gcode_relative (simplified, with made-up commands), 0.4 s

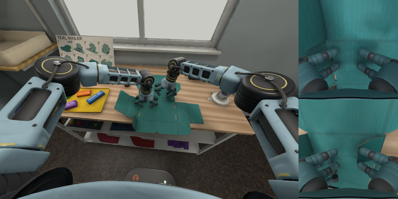R 572 -39 39, 0 21 -98, 2 -98 -21, 41, tips 19 -27 112, 19 30 114, -19 28 113, -19 -27 112. L 504 61 -1, 0 0 -100, 1 -100 0, 39, tips 19 28 112, 19 -27 112, -19 -27 112, -19 27 112. Base. Head 6 50. Camera 127 8 520, 63 6 -77, 10 -100 0

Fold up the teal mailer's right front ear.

T1 G91 G1 X-17.6 Y-58.8 Z30.7 A0.0 B0.0 C0.0 S39.2
T1 M100 (index) 0.0 -2.6 -2.2
T2 G91 G1 X0.0 Y0.0 Z0.0 A0.0 B0.0 C0.0 S44.5
